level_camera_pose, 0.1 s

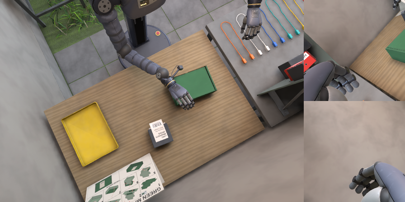R 200 1004 139, 53 50 -69, 31 -87 -40, 31, tips 15 23 124, 21 70 125, 4 70 125, -12 70 122, -27 72 109. L 505 972 525, 2 94 -34, -4 34 94, 33, tips 15 -23 124, 21 -71 125, 4 -71 126, -12 -72 121, -27 -74 109. Base. Camera 1174, 0 99 15, 100 0 0
R550751285553550431531413460031t500500500i500500500m500500500r500500500l500500500 L626743381502594466496534594033t500500500i500500500m500500500r500500500l500500500 B500500500

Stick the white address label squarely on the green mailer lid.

R550751285553550431531413461032i500499500m500501500 L626743381502594466496534594034 B500500497
